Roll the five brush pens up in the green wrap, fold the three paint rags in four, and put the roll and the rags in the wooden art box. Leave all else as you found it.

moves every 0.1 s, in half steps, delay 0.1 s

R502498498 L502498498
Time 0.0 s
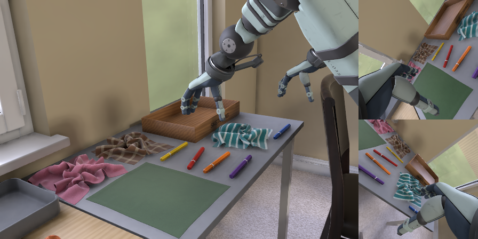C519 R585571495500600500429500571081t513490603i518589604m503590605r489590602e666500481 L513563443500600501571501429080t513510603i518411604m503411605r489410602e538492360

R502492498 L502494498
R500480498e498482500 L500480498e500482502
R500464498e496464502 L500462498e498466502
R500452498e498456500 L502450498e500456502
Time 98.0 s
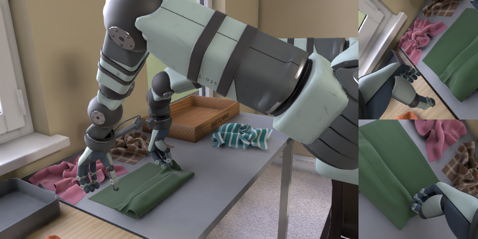C519 R488612470552578465436563544000t513536602i519546605m504544604r490541602e542534459 L451598422521597486580475445060t513497605i518425606m503424605r489424602e487503364

R496498506506500508500
R496498506506502510500
R496500504504502508500
R496500504504500508500
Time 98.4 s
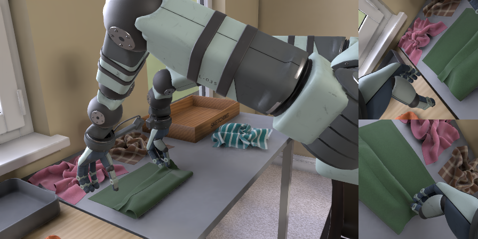C519 R485612471546583468432556547000t513536602i519546605m504544604r490541602e543532462 L451598422521597486580475445060t513497605i518425606m503424605r489424602e487503364

R496502502504500508500
R496502502504500508500
R498506504506500508500
R498506504506500506500
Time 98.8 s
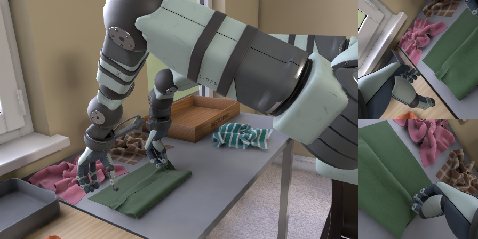C519 R484613472542586471429551548000t513536602i519546605m504544604r490541602e544531464 L451598422521597486580475445060t513497605i518425606m503424605r489424602e487503364

R498506502504500506500
R498506502 L502498500
R500504502502500504500
hold
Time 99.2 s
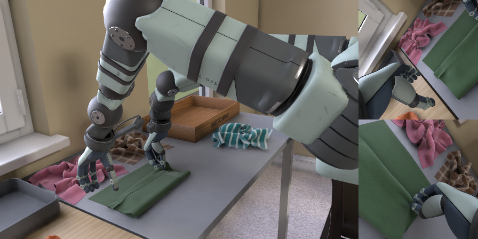C519 R482615473539588473428547550000t513536602i519546605m504544604r490541602e544531465 L451598422521597486580475445060t513497605i518425606m503424605r489424602e487503365

hold
hold
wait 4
R502498502
R498496504502500502500
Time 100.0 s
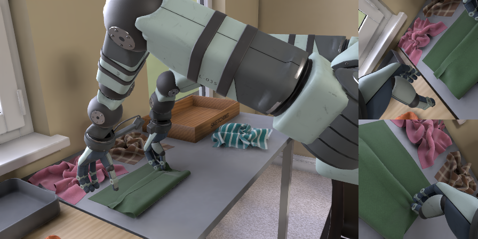C519 R482615473538588473427547550000t513536602i519546605m504544604r490541602e544531465 L451598422521597486580475445060t513497605i518425606m503424605r489424602e487503365

R498496502502500504500
R496496504502500504500
R496496504502500504500
R496498504504500504500
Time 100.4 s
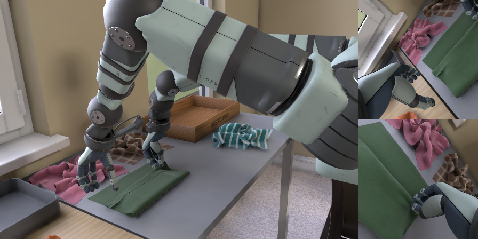C519 R480615474536590475426544551000t513536602i519546605m504544604r490541602e544531465 L451598422521597486580475445060t513497605i518425606m503424605r489424602e487503365

R498498504504500504500
R500498502
R502496502500500502500
hold
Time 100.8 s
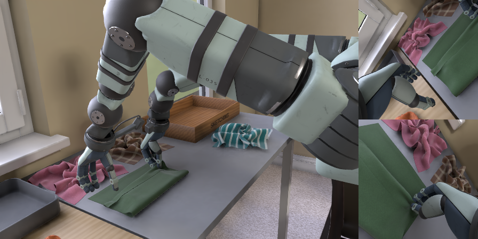C519 R479614475534591477425542552000t513536602i519546605m504544604r490541602e544531465 L451598422521597486580475445060t513497605i518425606m503424605r489424602e487503365

R504498500
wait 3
Rt501510496i498493497m499498499r500502500
Rt500499501i498500500m499503501r500506500
R504496500t500493502i499505500m499506501r500505499
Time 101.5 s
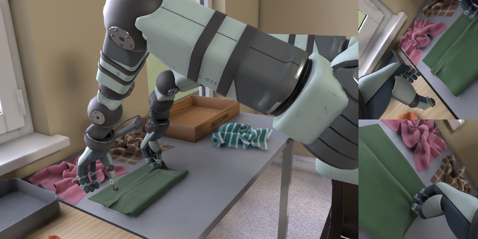C519 R479614475534591476425541552000t513536602i519546605m504544604r490542602e544531465 L451598422521597486580475445060t513497605i518425606m503424605r489424602e487503365

Rt500491502i499505500m500507501r500506500
Ri499504501r500506500
Ri500502501r500505500
Rt500497500i500502500m500502500r500505500
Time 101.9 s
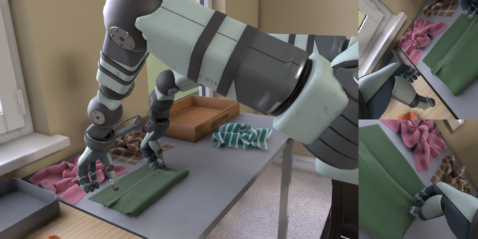C519 R479614475534591476425541551011t513528604i517551605m503551605r490549602e544531465 L451598422521597486580475445060t513497605i518425606m503424605r489424602e487503365

hold
hold
Rt500498500i500502500m500502500r500502500
R504496500t500497500i500503500m500503500r500503500
hold
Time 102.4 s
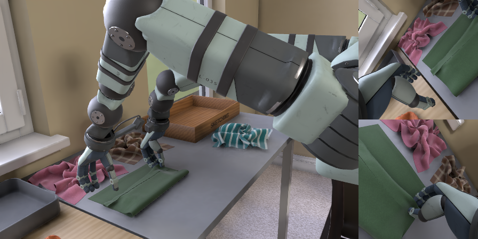C519 R479614475534591476425541552016t513525604i518553605m503553605r490554602e544531465 L451598422521597486580475445060t513497605i518425606m503424605r489424602e487503365

hold
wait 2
R502498500i500501500m500501500
R500498506502498504500
R496496512504496508500t500499500r500501500
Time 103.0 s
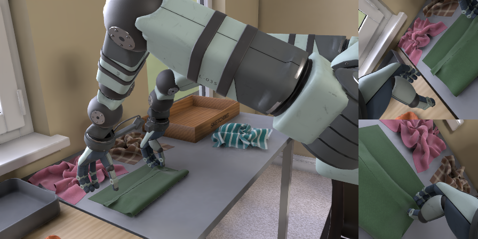C519 R479614475534591476425541552020t513523604i518556605m503556605r489556602e544531465 L451598422521597486580475445060t513497605i518425606m503424605r489424602e487503365

R493494518506496510500
R493494518508494512500
R494494516508490512500
R494492514506486512500
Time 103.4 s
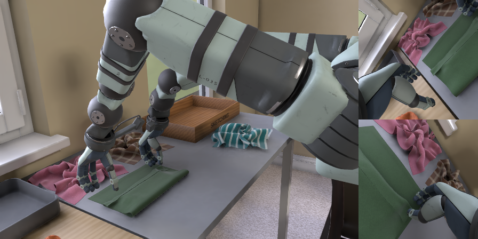C519 R477613478528594482420534550022t512522604i518556605m503556605r489557602e546530468 L451598422521597486580475445060t513497605i518425606m503424605r489424602e487503365

R494490512506480512500
R496488512506476512500t500501500m500499500r500499500
R498488510504472512500t500504500i500499500
R498490508504470512500t500501500i500500501
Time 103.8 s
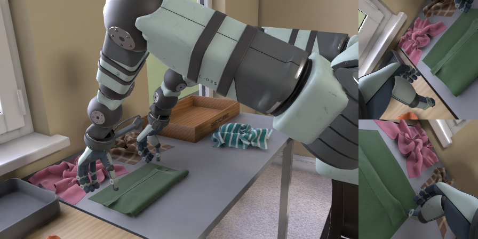C519 R474612482522597490411524540022t512522604i518556605m503556605r489557602e549527473 L451598422521597486580475445060t513497605i518425606m503424605r489424602e487503365

R498492508504472510500t500502500i500499500
R498494506502472510500t500499500r500499500
R498500504502472510500
R498504504502472510500t500500501i500499500m500499500r500499500
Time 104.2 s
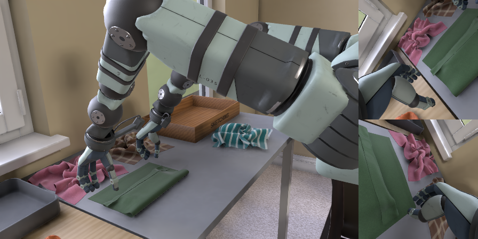C519 R473610483515599497403516519019t513524604i518555605m503556605r489556602e552525477 L451598422521597486580475445060t513497605i518425606m503424605r489424602e487503365

R498508500500472510500t500503499i500499500
R498508502500472510500t500501500i500500501r500499500
R498510500500472510500t500503499i500499500
R498510500500474508500t501506499i500497499m500499500r500499500
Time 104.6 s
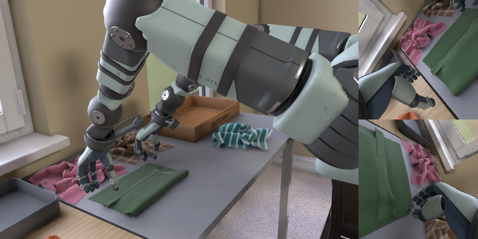C519 R472612484508600500400508498016t513526604i518555605m503555605r490555602e554527481 L451598422521597486580475445060t513497605i518425606m503424605r489424602e487503365

R498510500498476508500t500499500i500498499m500501500
R498508500498480506500t500502500i500497500m500499500r500499500
R500508500500486504500t500497501i500501501
R502506498500490504500t500501500i500501500m500499500
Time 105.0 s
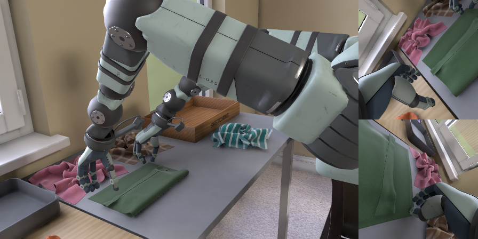C519 R471614485502600500402502480014t513527604i518552605m503555605r490554602e555530482 L451598422521597486580475445060t513497605i518425606m503424605r489424602e487503365

Rt500498500i500501500m500499500
R502498500500498500500t500499500
hold
hold
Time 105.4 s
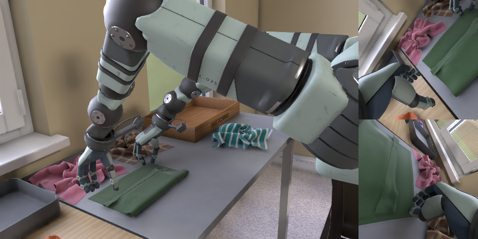C519 R470615484501600500403501475014t513526604i518553605m503553605r490553602e555532482 L451598422521597486580475445060t513497605i518425606m503424605r489424602e487503365

hold
hold
hold
R502498498
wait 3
L510500508502500502500t500503500i500497500m500497500r500497500
L519500517504500506500t500502500
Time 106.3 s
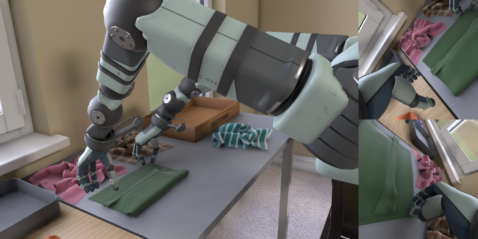C519 R470615484501600500403501475014t513526604i518553605m503553605r490553602e555532482 L451598423520597486580475445060t513497605i518425606m503424605r489424602e487503365

R504500498 L529500525504500508500t500505500i500495500m500495500r500495500
L535502531506500510500t500502500i500498500m500498500r500498500
R504500500 L537504537508500512500t500504500i500496500m500495500r500495500
R504502500 L541506539508500512500t500502500m500498500r500498500
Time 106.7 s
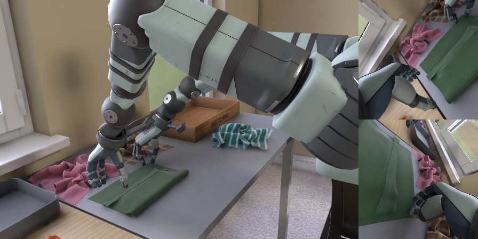C519 R470615484501600500403501475014t513526604i518553605m503553605r490553602e555532482 L456599428515598489581481444069t513502605i518420606m503420605r489420602e488503367

L541508539506500510500t500505500i499495500m500495500r500495500
R504500498 L541508539506500510500t500502500i499498500m500498500r500498500
R504500496 L541510541508500512500t500504499i500496499m500495500r500495500
L543516541508500512500t500502500i500499500m500497500r500498500e511520542
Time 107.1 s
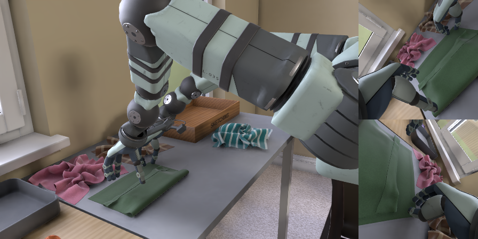C519 R471616484501600500403501475014t513526604i518553605m503553605r490553602e555532482 L465601438506600495582492443078t512506605i517415606m503416605r489415603e492503377

R504500498 L545522541508500512500t500504499i500496499m500496500r500496500
R504502498 L543524539508500512500t500501500i500499500m500499500r500499500
R504502498 L535524531506500508500t500502499i500498499m500498499r500497500
R502502498 L525522521504500506500m500498500
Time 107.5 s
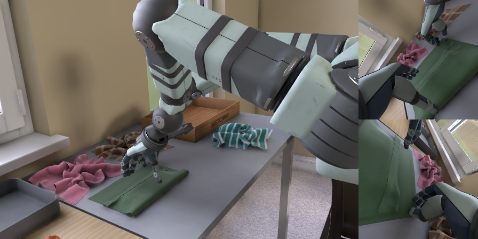C519 R471616484501600500403501475014t513526604i518553605m503553605r490553602e555532483 L474606448498600501582503443080t512509604i518412605m503412606r489412603e495508387

L514520510
L508518504
R502498498 L504518500
L504518500
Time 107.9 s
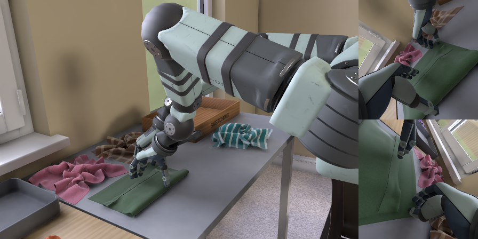C519 R471617484501600500403501475014t513526604i518553605m503553605r490553602e555533482 L477610450496600502582505443080t512510603i517414605m503410605r489410603e496511390

R502500498 L504518500
L504516500
L502514498
Rt500502500i500499500r500497500 L502512498
